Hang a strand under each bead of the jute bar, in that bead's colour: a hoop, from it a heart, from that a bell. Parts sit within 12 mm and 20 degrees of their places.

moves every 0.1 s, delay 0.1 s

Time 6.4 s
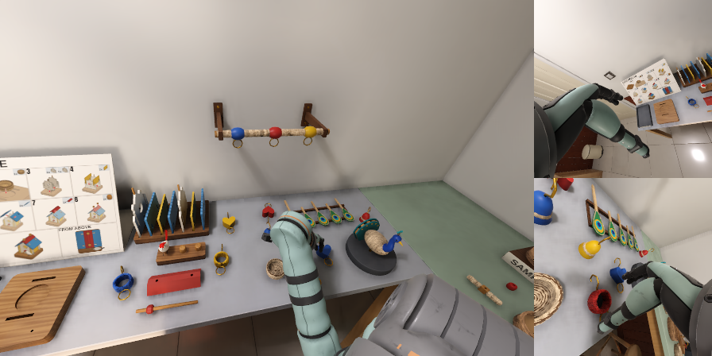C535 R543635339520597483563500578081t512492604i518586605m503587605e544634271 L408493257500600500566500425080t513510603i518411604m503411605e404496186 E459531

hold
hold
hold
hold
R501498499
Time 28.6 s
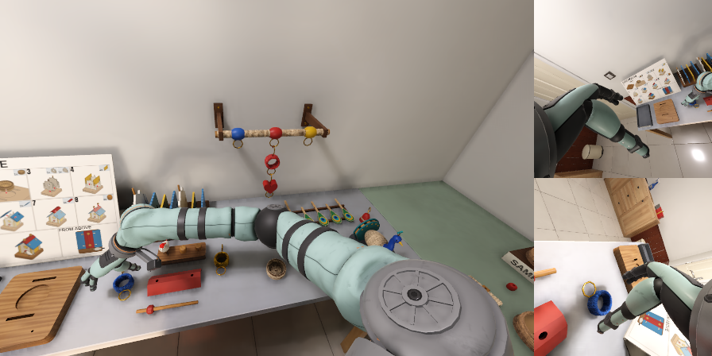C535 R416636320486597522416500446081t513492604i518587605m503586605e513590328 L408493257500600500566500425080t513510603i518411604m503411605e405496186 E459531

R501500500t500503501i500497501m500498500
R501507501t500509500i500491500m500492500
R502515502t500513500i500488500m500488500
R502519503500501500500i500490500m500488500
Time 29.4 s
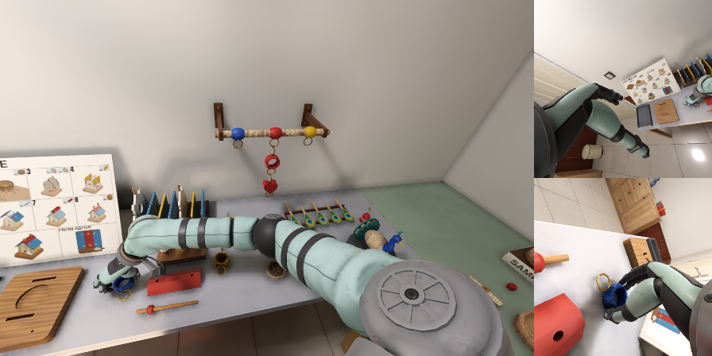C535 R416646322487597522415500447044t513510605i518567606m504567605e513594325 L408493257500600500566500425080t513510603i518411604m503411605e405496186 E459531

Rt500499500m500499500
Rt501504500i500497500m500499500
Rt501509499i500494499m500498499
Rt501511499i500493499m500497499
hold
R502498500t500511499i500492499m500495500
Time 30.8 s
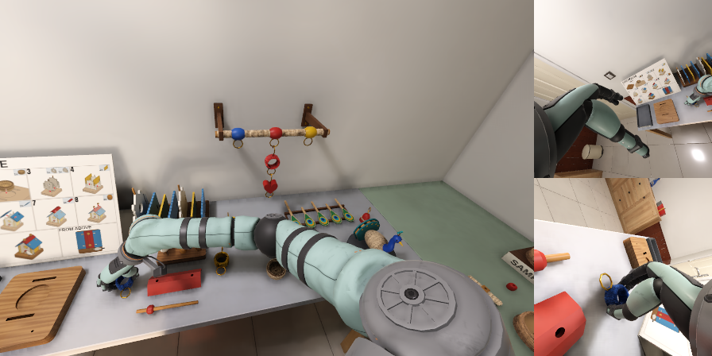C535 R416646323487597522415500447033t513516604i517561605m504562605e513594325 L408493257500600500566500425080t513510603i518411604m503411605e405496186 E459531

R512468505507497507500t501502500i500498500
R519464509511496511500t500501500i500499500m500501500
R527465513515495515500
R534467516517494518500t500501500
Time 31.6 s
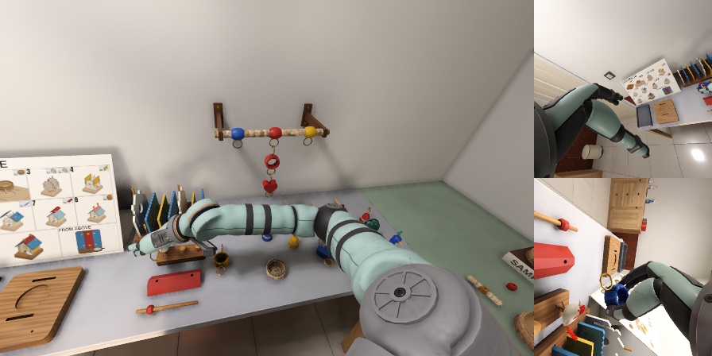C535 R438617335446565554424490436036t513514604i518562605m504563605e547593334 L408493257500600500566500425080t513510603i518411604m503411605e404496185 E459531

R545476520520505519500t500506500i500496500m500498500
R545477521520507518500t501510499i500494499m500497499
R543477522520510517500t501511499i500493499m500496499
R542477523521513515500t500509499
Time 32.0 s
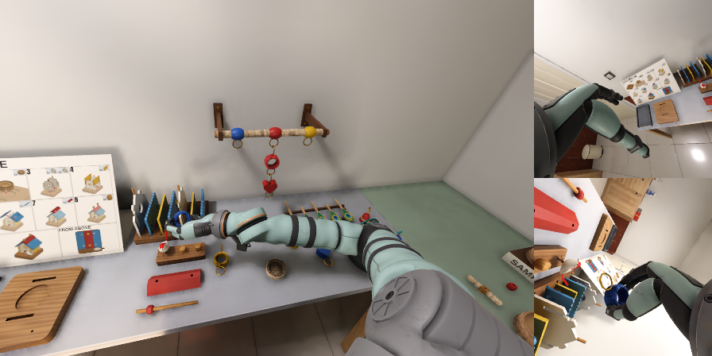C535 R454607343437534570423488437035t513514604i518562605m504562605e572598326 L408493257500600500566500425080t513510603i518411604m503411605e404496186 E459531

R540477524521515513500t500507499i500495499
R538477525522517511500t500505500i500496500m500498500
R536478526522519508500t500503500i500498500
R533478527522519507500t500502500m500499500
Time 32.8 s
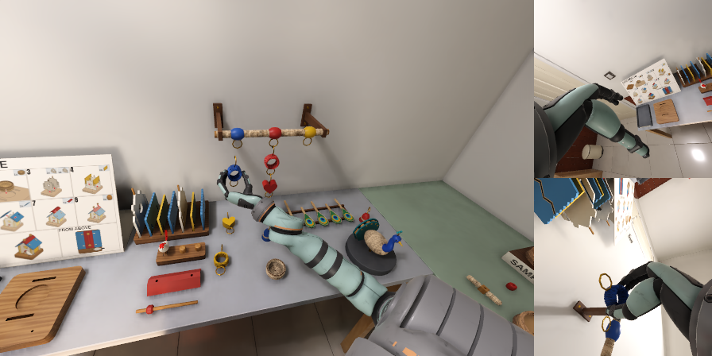C535 R486584368476464590404495473035t513514605i517561606m503561605e578620297 L408493258500600500566500425080t513510603i518411604m503411605e404496186 E459531

R504494516505506501500m500499500
R501497509502503501500
R500498504
R500499501500500500500
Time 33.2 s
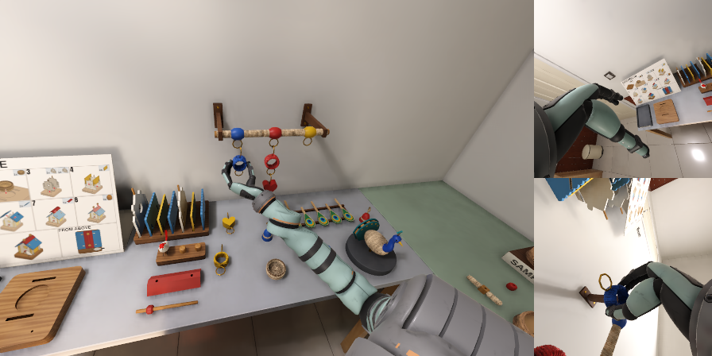C535 R487581374483457589402496479035t513513605i517561606m503561605e573622297 L408493257500600500566500425080t513510603i518411604m503411605e404496186 E459531

hold
Ri500499500
hold
hold
hold
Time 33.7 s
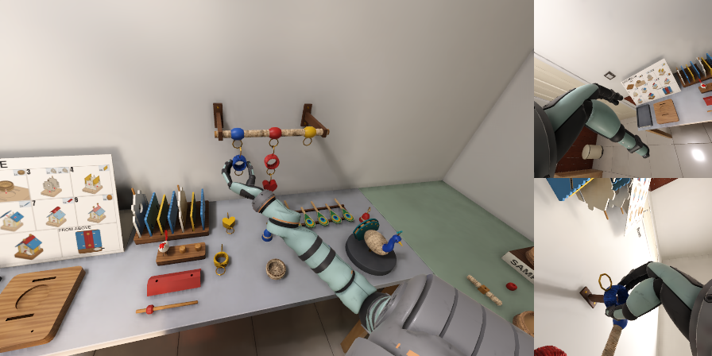C535 R487582375483458589402496479036t513513605i517561606m503561606e572622297 L408493257500600500566500425080t513510603i518411604m503411605e404496186 E459531

R500499498m500500499
hold
hold
Rm500499500
hold
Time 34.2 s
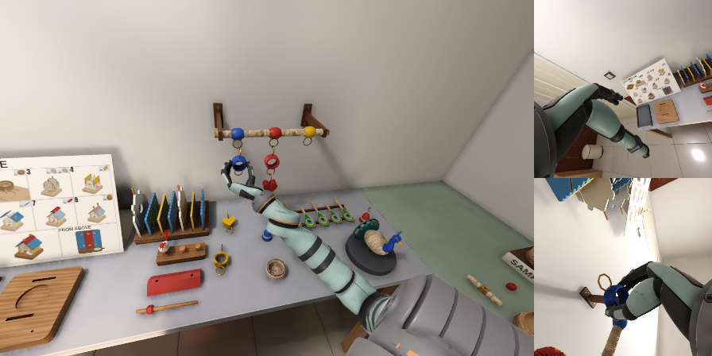C535 R487582375483458589402496479036t513513605i517562606m503562605e572622297 L408493257500600500566500425080t513510603i518411604m503411605e404496186 E459531

R500498500500500499500
R499498503499500499500
R498498507498500499500
R497498512498500498500
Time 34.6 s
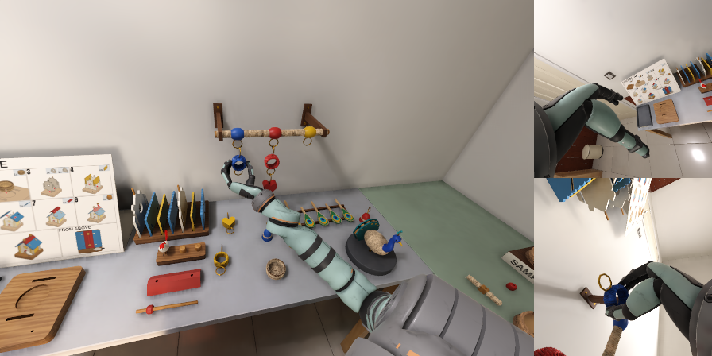C535 R487582375482458589402497479036t513513605i517562606m503562605e572622298 L408493257500600500566500425080t513510603i518411604m503411605e404496186 E459531

R497499513498500498500
R498500510496500498500
R499502505493500498500
R500505499490500498500
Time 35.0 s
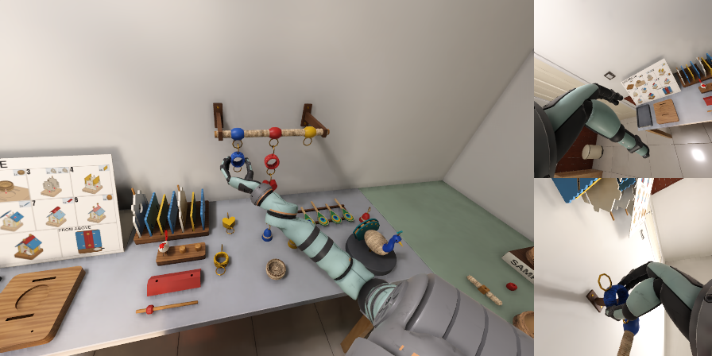C535 R485582381481463591402498479036t513513605i517562606m503562605e573618304 L408493257500600500566500425080t513510603i518411604m503411605e404496186 E459531

R501504496490500498500e507493506
R501502497493500498500
R501501498496500499500
hold
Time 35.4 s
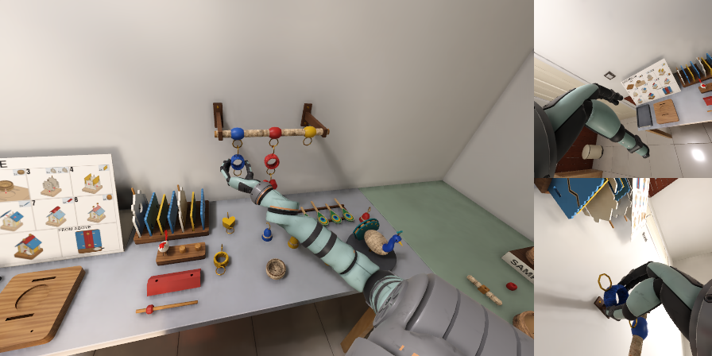C535 R485585381480476595402499479036t513513605i517562606m503562605e576615307 L408493257500600500566500425080t513510603i518411604m503411605e404496186 E459531

hold
R500498498
hold
Rt500501500i500499500
R500499499t500501500i500499500m500499500
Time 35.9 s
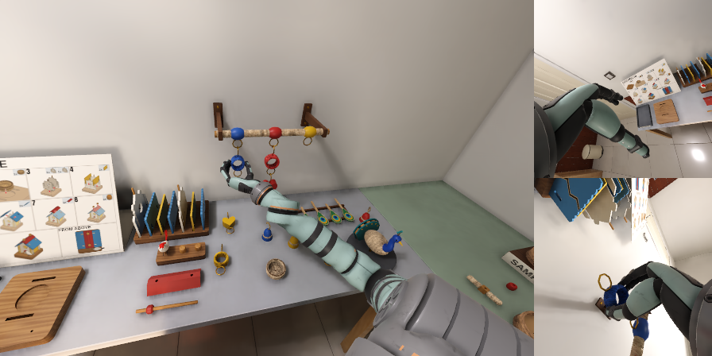C535 R485585380480477595402499479036t513513605i517562606m503562605e576615307 L408493257500600500566500425080t513510603i518411604m503411605e404496186 E459531

R500500499t500499500i500501500m500501500
Rt500498500i500502500m500502500
Rt500497500i500503500m500503500
Rt500497500i500503500m500504500
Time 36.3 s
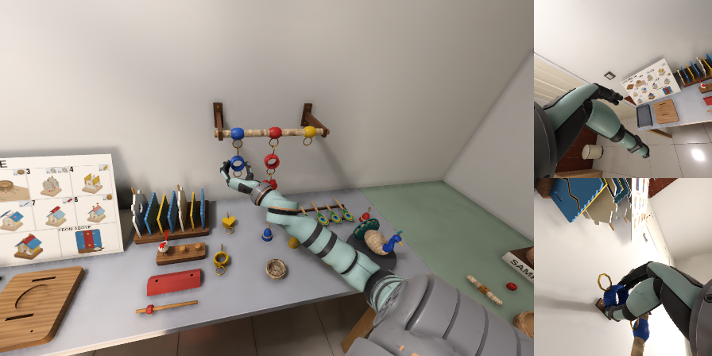C535 R485586380480477595402499479039t513511605i517563606m503563605e576615307 L408493257500600500566500425080t513510603i518411604m503411605e404496186 E459531

R501498499t500493500i500510500m500509500
Ri500510500m500509500
Rt500496499i500508499
Ri500503499
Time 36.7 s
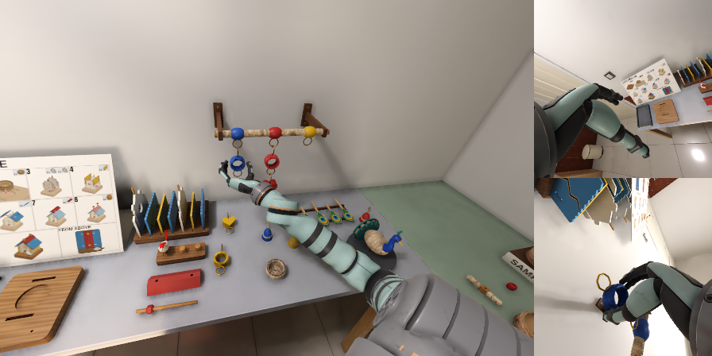C535 R485585380480477595402499479052t513506605i517571606m503571605e576615307 L408493257500600500566500425080t513510603i518411604m503411605e404496186 E459531

R501499497t500494500i500507500m500507500
R501498494t500488500i500512500m500512500
R502499487499500500500t500488500m500512500
R503501478497499500500i500506499
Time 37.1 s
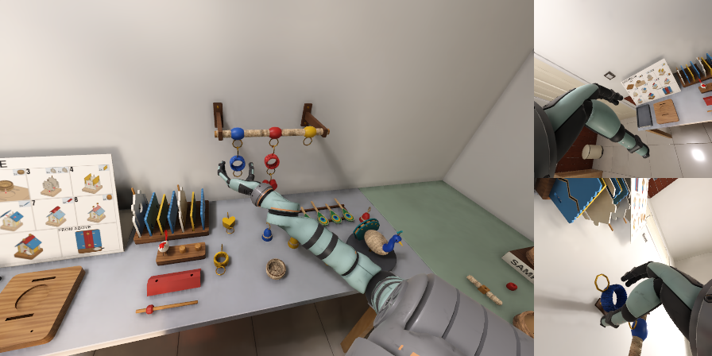C535 R486586379480477595402499479073t512497605i517583606m503581606e577615306 L408493257500600500566500425080t513510603i518411604m503411605e404496186 E459531

R502505472493498500500
R499510471488497501500
R496517473482496501500
R493522476476494500500
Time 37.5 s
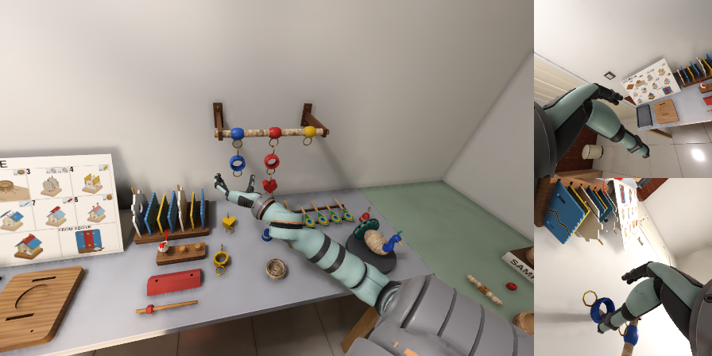C535 R485590367477491597403495477080t512492604i517584606m503586605e580617301 L408493257500600500566500425080t513510603i518411604m503411605e404496186 E459531

R492524478473494498500
R492525478472495497500
R493524478472495495500
R494523480472496493500
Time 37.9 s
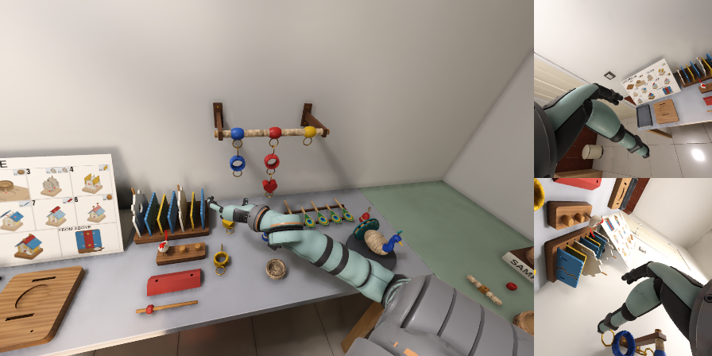C535 R482603357470531590405487473080t512492604i517584606m503587605e583613303 L408493257500600500566500425080t513510603i518411604m503411605e404496186 E459531

R494523481472498492500e493491518
R495522482472500491500
R495522483472501490500
R495522484473502489500
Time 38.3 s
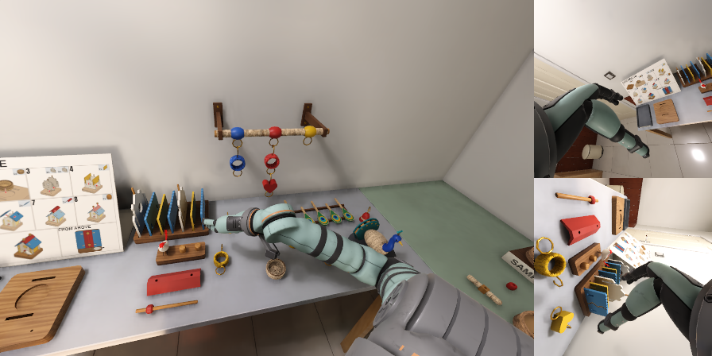C535 R480614349474565572404488476080t512492604i517584606m503587605e581609311 L408493257500600500566500425080t513510603i518411604m503411605e404496186 E459531

R495522486474503489500
R495523489475504490500
R496523492479504492500
R498523494484503494500e488503502
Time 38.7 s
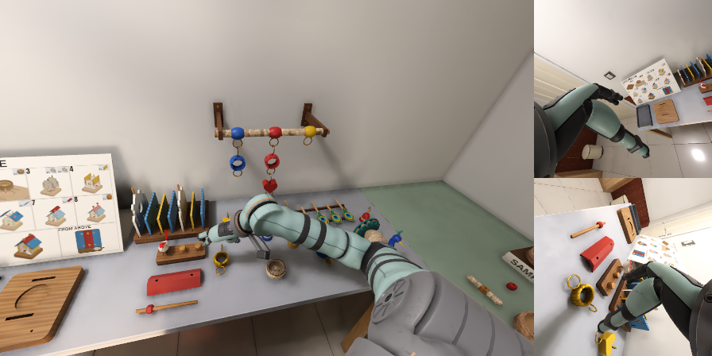C535 R478627342491592538401497485080t512492604i517584606m503587605e574605318 L408493257500600500566500425080t513510603i518411604m503411605e404496186 E459531

R499519496490502496500
R500513499
R500507500499500500500
hold
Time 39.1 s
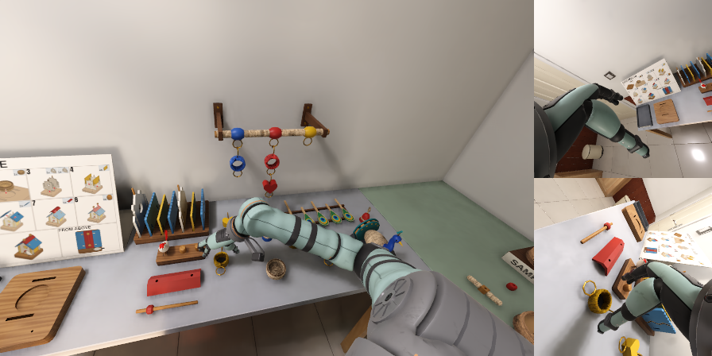C535 R477635341497597526401500487080t512492604i517584606m503587605e571607319 L408493257500600500566500425080t513510603i518411604m503411605e404496186 E459531

R500499499
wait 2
R500507500t500507501i500498500m500495500
R500516502t500513501i500493500m500489500
R500520502t500513500i500493499m500488500
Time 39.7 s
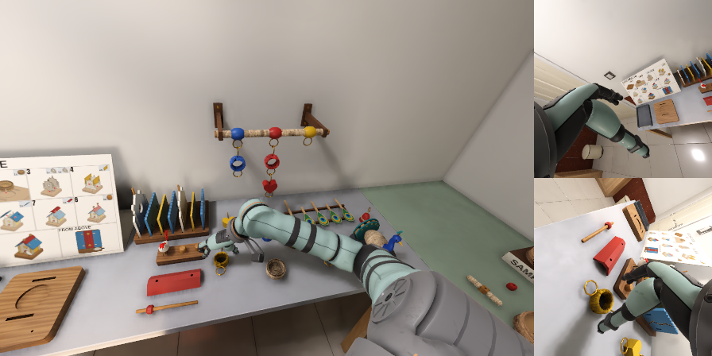C535 R477636341496597526401500487080t512492604i517584606m503586605e571608318 L408493257500600500566500425080t513510603i518411604m503411605e404496186 E459531

R500519502t500510500m500488500
R501515501t500509500i501495499m500488500
R501509500t500511500i501490500m500488500
Rt500504500i500488500m500495500
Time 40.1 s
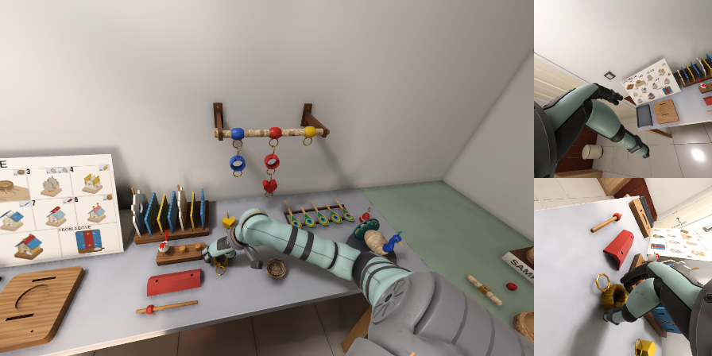C535 R477646342497597526401500487053t513507605i517575605m503571605e570611315 L408493257500600500566500425080t513510603i518411604m503411605e404496186 E459531

Rt500503500m500496500
Rt500498500m500500499
Rt500503499i500500499m500498499
Rt501508498i500498499m500498499
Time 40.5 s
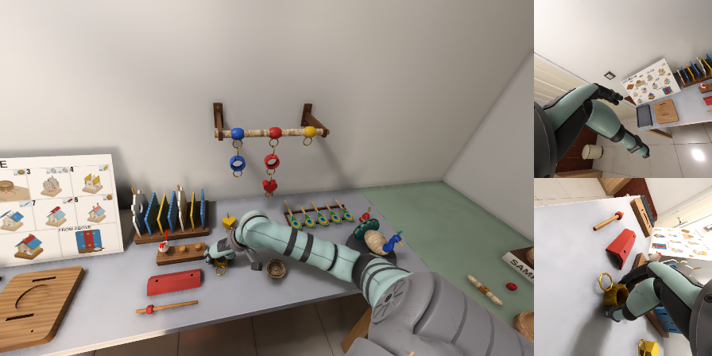C535 R477647342496597526401500487041t513511605i518565606m503565605e570611314 L408493257500600500566500425080t513510603i518411604m503411605e404496186 E459531

R500496499t501513498i500495499m500496499
R500492500t500510499
R501483502502500501500t500510499i500492499m500494499e500497504
R502475504504500502500e502495504
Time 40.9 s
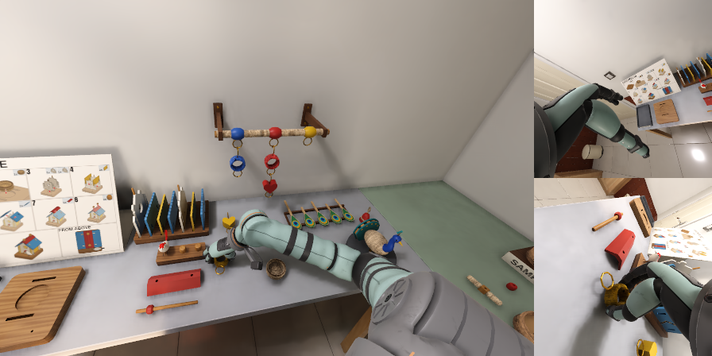C535 R477646342497597526401500487038t513514604i518565605m503565605e570611315 L408493257500600500566500425080t513510603i518411604m503411605e404496186 E459531

R505470512509500505500t500510499e508494503
R509467520515501508500e514494499
R517468525520501510500e522497491
R525470528524501511500e529499482
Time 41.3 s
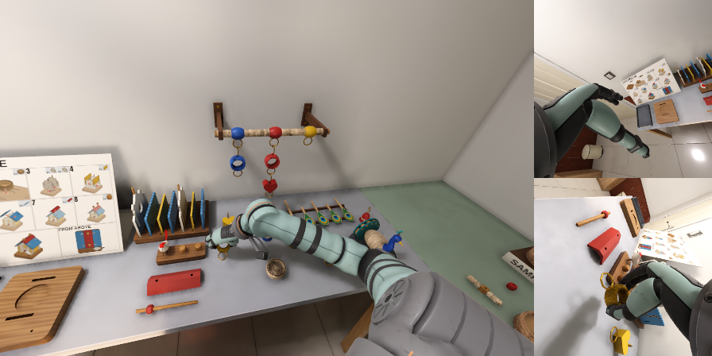C535 R479633348490592539401494487035t513515604i518563605m503563605e574608316 L408493257500600500566500425080t513510603i518411604m503411605e405496186 E459531

R532471525526502511500
R538471520527503510500t500507499i500496500
R543472515528503509500t500505499i500497500m500497500
R545473513529504508500t500504499i500498500
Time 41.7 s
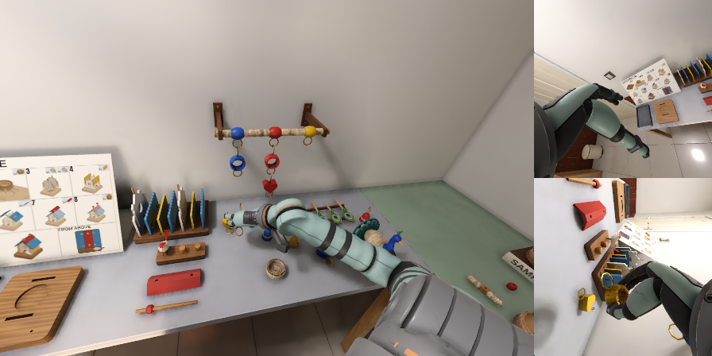C535 R492620361478568570402483486033t513516604i518562605m503562605e589607306 L408493257500600500566500425080t513510603i518411604m503411605e404496186 E459531

R545473511529504506500t500503500m500498500
R545474510529504503500t500501500i500499500m500499500
R545473511530504501500i500501500
R544472512530503501500t499500500
